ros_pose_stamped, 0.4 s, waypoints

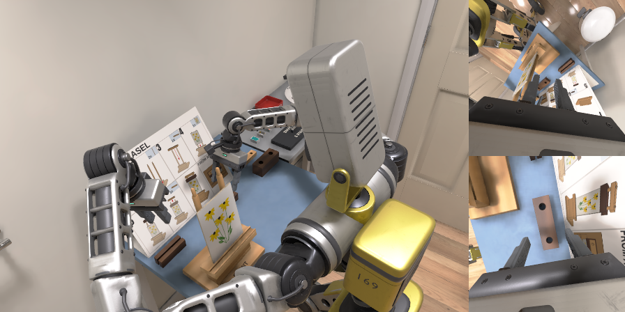R 470 -32 898, -3 34 -94, 99 10 0, 70. L 332 296 1120, -2 -31 -95, 85 49 -18, 30. Base. Camera -173 549 1722, 55 -54 -64, -73 -68 -5
right_pose: {position: {x: 0.4704, y: -0.0318, z: 0.8977}, orientation: {x: -0.659, y: -0.731, z: -0.118, w: 0.128}}
right_gripper: {position: 0.0699}
left_pose: {position: {x: 0.3325, y: 0.2964, z: 1.1204}, orientation: {x: 0.483, y: 0.861, z: -0.142, w: 0.070}}
left_gripper: {position: 0.0299}
base: {forward: 0.0000, left: 0.0000, turn_left: 0.000}

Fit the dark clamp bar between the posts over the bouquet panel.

right_pose: {position: {x: 0.4664, y: -0.0028, z: 0.8188}, orientation: {x: -0.662, y: -0.729, z: -0.117, w: 0.129}}
left_pose: {position: {x: 0.3332, y: 0.2959, z: 1.1205}, orientation: {x: 0.483, y: 0.861, z: -0.142, w: 0.070}}
